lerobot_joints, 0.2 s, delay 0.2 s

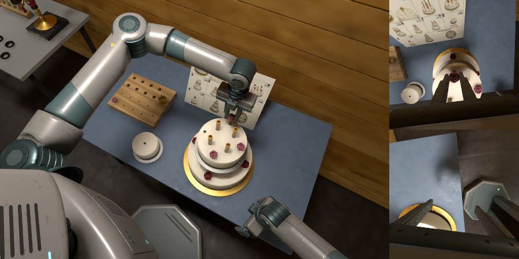R joints 88 53 -124 129 -114 55 -8, 425 -240 151, 0 15 -99, -100 1 0, 128. L joints 97 19 -102 91 96 -80 86, 631 46 331, 0 0 -100, 26 -97 0, 30. Torso joints 784. Base. Camera 231 -172 1116, 30 33 -90, 69 -72 -3
{"right_j1.pos": 87.8, "right_j2.pos": 53.0, "right_j3.pos": -124.0, "right_j4.pos": 128.6, "right_j5.pos": -114.3, "right_j6.pos": 55.5, "right_j7.pos": -8.2, "right_grip.pos": 100, "left_j1.pos": 97.0, "left_j2.pos": 19.1, "left_j3.pos": -101.7, "left_j4.pos": 90.8, "left_j5.pos": 96.1, "left_j6.pos": -80.5, "left_j7.pos": 85.7, "left_grip.pos": 23, "t1.pos": 784.4, "forward.pos": 0.0, "left.pos": 0.0, "turn_left.pos": 0.0}

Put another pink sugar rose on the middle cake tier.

{"right_j1.pos": 87.8, "right_j2.pos": 53.0, "right_j3.pos": -124.0, "right_j4.pos": 128.6, "right_j5.pos": -114.3, "right_j6.pos": 55.5, "right_j7.pos": -8.2, "right_grip.pos": 100, "left_j1.pos": 95.5, "left_j2.pos": 19.0, "left_j3.pos": -102.3, "left_j4.pos": 91.0, "left_j5.pos": 94.5, "left_j6.pos": -79.4, "left_j7.pos": 86.1, "left_grip.pos": 20, "t1.pos": 784.4, "forward.pos": 0.0, "left.pos": -0.1, "turn_left.pos": 0.0}
